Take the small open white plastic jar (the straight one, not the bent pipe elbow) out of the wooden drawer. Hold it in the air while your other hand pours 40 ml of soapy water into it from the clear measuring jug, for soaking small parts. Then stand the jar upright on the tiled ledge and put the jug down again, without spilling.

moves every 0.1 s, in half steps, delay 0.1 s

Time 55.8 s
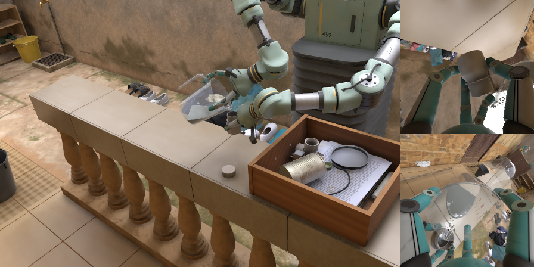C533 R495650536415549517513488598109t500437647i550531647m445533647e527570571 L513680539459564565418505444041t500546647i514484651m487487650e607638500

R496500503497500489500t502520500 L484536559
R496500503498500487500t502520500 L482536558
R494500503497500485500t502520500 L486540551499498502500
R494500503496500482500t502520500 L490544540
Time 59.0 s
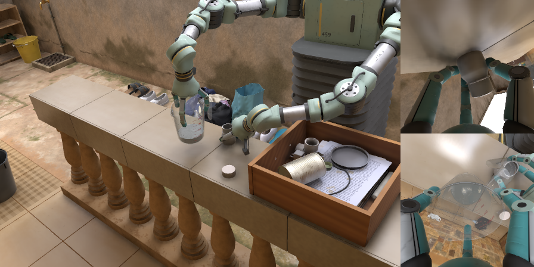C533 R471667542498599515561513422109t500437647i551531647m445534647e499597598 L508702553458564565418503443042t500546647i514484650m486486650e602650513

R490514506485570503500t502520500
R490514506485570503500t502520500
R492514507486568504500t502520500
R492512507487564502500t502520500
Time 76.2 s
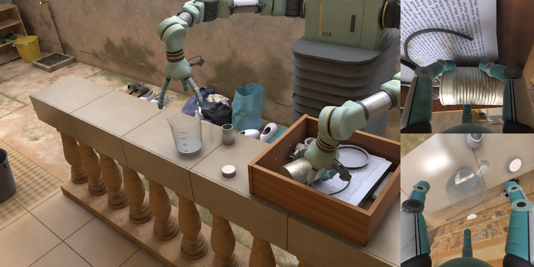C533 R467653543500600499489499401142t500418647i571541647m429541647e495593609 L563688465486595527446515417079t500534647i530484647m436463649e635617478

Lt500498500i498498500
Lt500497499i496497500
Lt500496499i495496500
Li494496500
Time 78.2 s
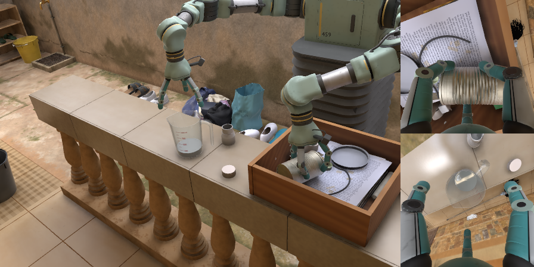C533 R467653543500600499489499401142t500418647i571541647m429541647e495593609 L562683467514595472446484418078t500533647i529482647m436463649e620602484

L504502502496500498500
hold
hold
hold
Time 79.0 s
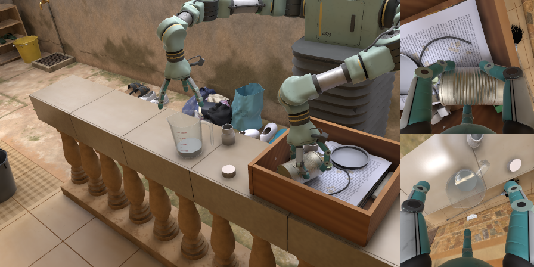C533 R467653543500600499489499401142t500418647i571541647m429541647e495593609 L562683467516594469445483418083t500535647i529484646m429460647e619603484

Lt500499500i500499501m497498499
Lm498499499
Lm497498499
hold
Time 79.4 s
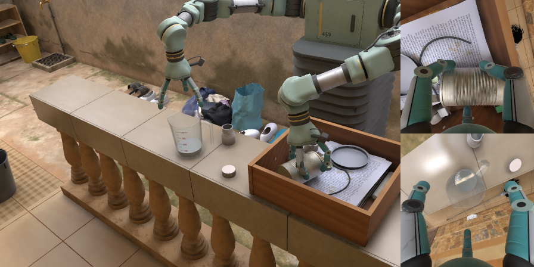C533 R467653543500600499489499401142t500418647i571541647m429541647e495593609 L562683467516594469445483418088t500534647i530484646m424456644e619603484

Lm497498498
Lm498499499
hold
hold
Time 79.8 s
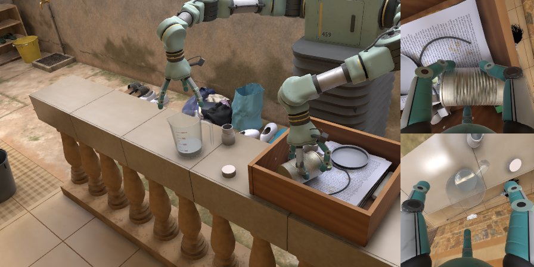C533 R467653543500600499489499401142t500418647i571541647m429541647e495593609 L562683467516594469445483418091t500534647i529484646m420454642e619603484

L502488501t500520500i518489500m533519505
L502478501t500529500i525485500m526515505
L500462504t500530500i530482500m513507502
L499450511t500531499i529483499m489493499
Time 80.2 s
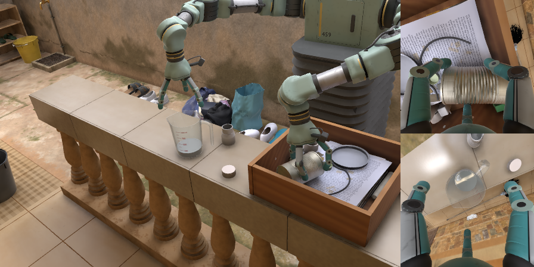C533 R467653543500600499489499401142t500418647i571541647m429541647e495593609 L562681467516594469445483418101t500556647i547473647m443468648e619601484

L495434518t500520500i521488499m485491499
L492422523t500511500i511494499
L491408520t500506500m497498500
L494398515t500503499
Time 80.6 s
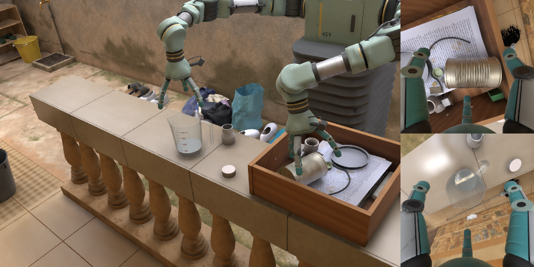C533 R467653543500600499489499401142t500418647i571541647m429541647e495593609 L560671470516594469445482418142t500580647i572459646m429459646e619593485

L499390511t500501499
L501390507
L503404504
L504426502
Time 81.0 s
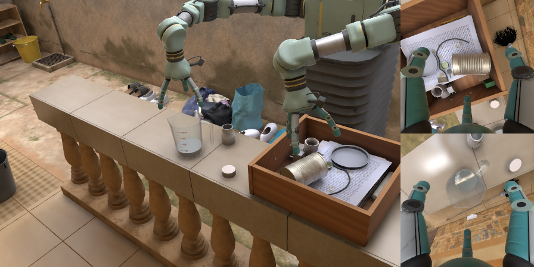C533 R467653543500600499489499401142t500418647i571541647m429541647e495593609 L560653472516594469445482418142t500582646i572459646m429459647e620581488

L504456502
hold
hold
hold
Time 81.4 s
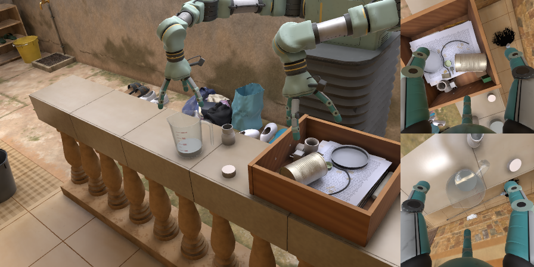C533 R467653543500600499489499401142t500418647i571541647m429541647e495593609 L560646472516594469445483418142t500582646i572459646m429459647e620578489

hold
hold
hold
hold
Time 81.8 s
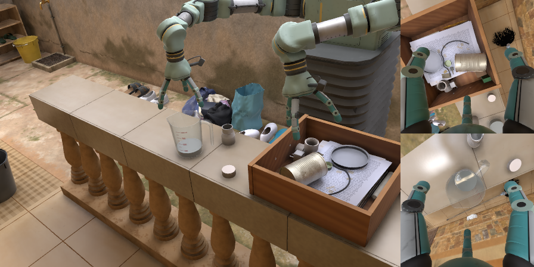C533 R467653543500600499489499401142t500418647i571541647m429541647e495593609 L560646472516594469445483418142t500582646i572459646m429459647e620578489

hold
hold
hold
hold
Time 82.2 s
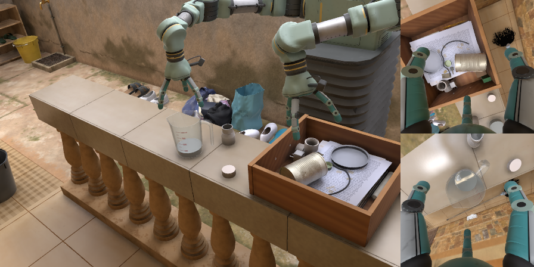C533 R467653543500600499489499401142t500418647i571541647m429541647e495593609 L560646472516594469445483418142t500582646i572459646m429459647e620578489

hold
hold
hold
hold
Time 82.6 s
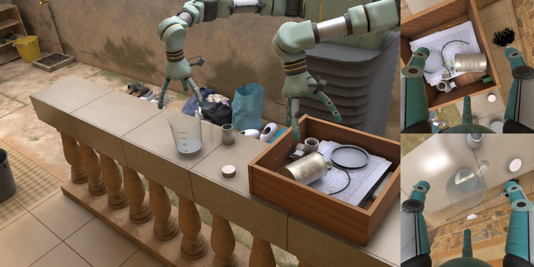C533 R467653543500600499489499401142t500418647i571541647m429541647e495593609 L560646472516594469445483418142t500582646i572459646m429459647e620578489

hold
hold
hold
hold
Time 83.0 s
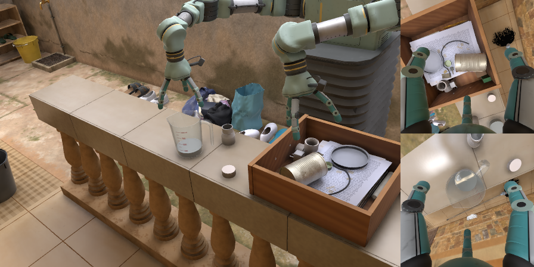C533 R467653543500600499489499401142t500418647i571541647m429541647e495593609 L560646472516594469445483418142t500582646i572459646m429459647e620578489

done
